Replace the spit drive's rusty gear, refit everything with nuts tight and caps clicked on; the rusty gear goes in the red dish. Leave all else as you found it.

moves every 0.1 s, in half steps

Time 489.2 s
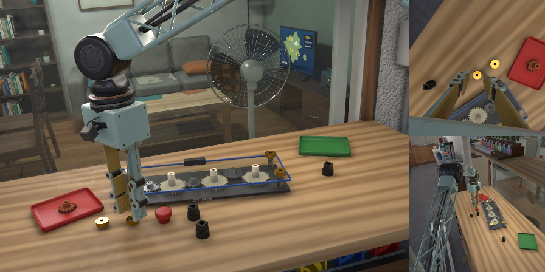C522 R450612436500600500425500566044e556486402

hold
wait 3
R500512500
R499522502
R499526502
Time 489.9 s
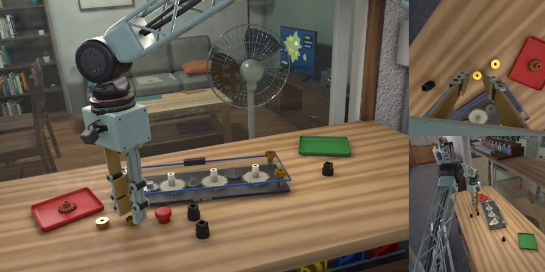C522 R450614436500600500425500566044e555487403

R499518502
R500512500
R500508500
hold
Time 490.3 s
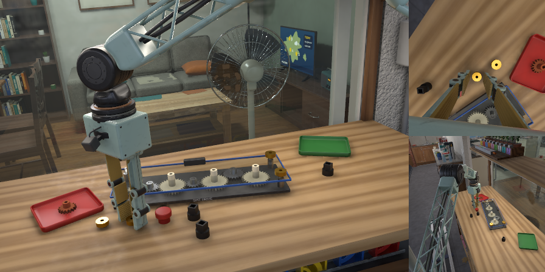C522 R450617437500600500425500566044e554488403

hold
R500500500500500500460
R500500500500500500460
R500500500500500500460
